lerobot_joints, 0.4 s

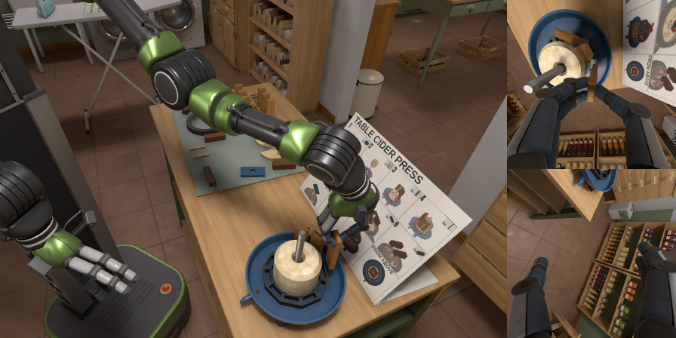R joints -8 -17 133 0 -106 0, 458 -170 220, 76 10 -64, 63 9 77, 126, tips 0 -75 146, 12 74 147, -12 74 147. L joints -9 50 42 -26 -67 -132, 771 151 203, -7 -4 -100, 82 57 -8, 5, tips 0 12 144, 12 -10 146, -12 -10 146. Torso joints 748. Base. Camera 818 -306 773, -36 65 -67, 87 49 1
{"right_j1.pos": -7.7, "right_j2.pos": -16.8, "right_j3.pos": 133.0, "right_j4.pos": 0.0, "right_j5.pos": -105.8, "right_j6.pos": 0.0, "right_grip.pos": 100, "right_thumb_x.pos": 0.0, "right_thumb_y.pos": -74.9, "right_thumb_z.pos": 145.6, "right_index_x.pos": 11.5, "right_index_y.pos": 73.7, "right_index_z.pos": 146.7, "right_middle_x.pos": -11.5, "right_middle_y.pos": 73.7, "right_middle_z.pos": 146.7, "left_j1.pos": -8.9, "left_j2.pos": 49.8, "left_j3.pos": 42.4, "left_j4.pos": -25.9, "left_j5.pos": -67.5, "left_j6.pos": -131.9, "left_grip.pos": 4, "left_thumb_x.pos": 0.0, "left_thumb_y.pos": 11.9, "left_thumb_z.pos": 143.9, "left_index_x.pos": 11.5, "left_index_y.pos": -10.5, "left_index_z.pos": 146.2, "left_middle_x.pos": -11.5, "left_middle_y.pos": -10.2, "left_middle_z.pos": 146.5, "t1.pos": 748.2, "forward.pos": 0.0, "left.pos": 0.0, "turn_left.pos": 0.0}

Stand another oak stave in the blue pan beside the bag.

{"right_j1.pos": -7.7, "right_j2.pos": -16.8, "right_j3.pos": 133.0, "right_j4.pos": 0.0, "right_j5.pos": -105.8, "right_j6.pos": 0.0, "right_grip.pos": 100, "right_thumb_x.pos": 0.0, "right_thumb_y.pos": -74.8, "right_thumb_z.pos": 145.6, "right_index_x.pos": 11.5, "right_index_y.pos": 73.6, "right_index_z.pos": 146.8, "right_middle_x.pos": -11.5, "right_middle_y.pos": 73.6, "right_middle_z.pos": 146.8, "left_j1.pos": -8.7, "left_j2.pos": 50.3, "left_j3.pos": 37.6, "left_j4.pos": -26.3, "left_j5.pos": -63.2, "left_j6.pos": -129.9, "left_grip.pos": 0, "left_thumb_x.pos": 0.0, "left_thumb_y.pos": -17.2, "left_thumb_z.pos": 126.9, "left_index_x.pos": 11.5, "left_index_y.pos": 15.5, "left_index_z.pos": 132.2, "left_middle_x.pos": -11.5, "left_middle_y.pos": 15.7, "left_middle_z.pos": 131.5, "t1.pos": 748.3, "forward.pos": -0.2, "left.pos": 0.1, "turn_left.pos": 0.0}
